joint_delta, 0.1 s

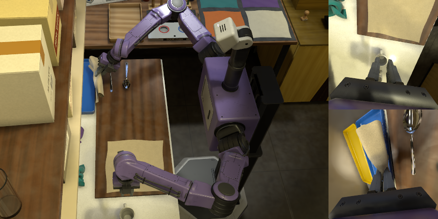R joints 125 60 53 110 -86 -66 -18, 596 -288 89, 57 -1 -82, -82 1 -57, 9. L joints 141 62 47 99 76 111 -100, 490 358 153, 0 0 -100, -100 4 0, 22. Torso joints 741. Base. Camera 494 979 1540, -11 -58 -81, -99 10 6

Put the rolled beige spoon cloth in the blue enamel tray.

R495496499498495505502498 B500500500
